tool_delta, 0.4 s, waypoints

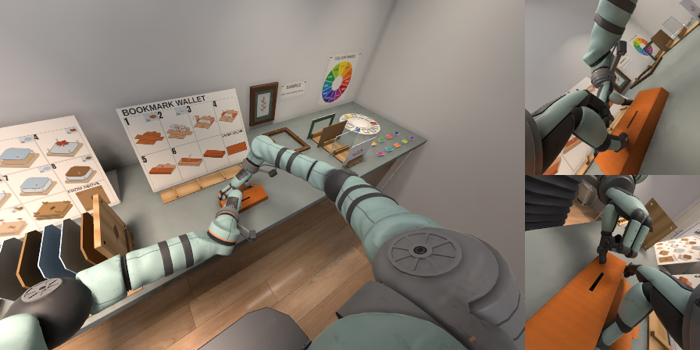R -50 572 442, 1 100 -5, -85 -1 -53, 81, tips 13 -31 88, 17 110 90, 4 111 91. L -49 533 398, 3 81 59, -6 59 -81, 0, tips 13 -18 103, 16 -27 66, 5 -30 61. Base. Camera 579, 4 72 70, 100 -6 0

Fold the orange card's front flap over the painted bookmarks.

R500500503499500500500t497501501i500498501m499500500 L500504505500500500503t500504501i500500500m500501500 B500501500
